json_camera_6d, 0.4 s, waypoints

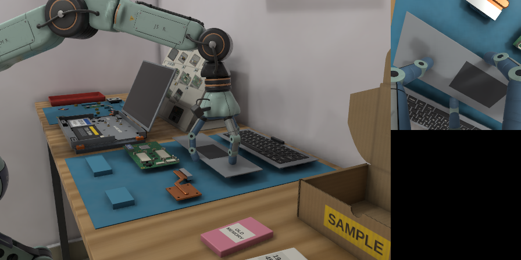R 61 57 906, 6 98 17, -42 -13 90, 94, tips 0 -49 147, 53 26 147, -51 25 147. Base. Camera 345, -2 -96 -28
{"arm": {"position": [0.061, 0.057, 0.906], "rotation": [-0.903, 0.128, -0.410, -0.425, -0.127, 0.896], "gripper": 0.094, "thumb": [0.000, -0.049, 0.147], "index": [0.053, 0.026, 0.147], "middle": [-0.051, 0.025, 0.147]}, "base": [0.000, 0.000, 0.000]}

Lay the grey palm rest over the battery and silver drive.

{"arm": {"position": [-0.076, 0.023, 0.893], "rotation": [-0.903, 0.128, -0.410, -0.425, -0.129, 0.896], "gripper": 0.080, "thumb": [0.000, -0.048, 0.147], "index": [0.041, 0.024, 0.148], "middle": [-0.040, 0.023, 0.147]}, "base": [0.000, 0.000, 0.000]}
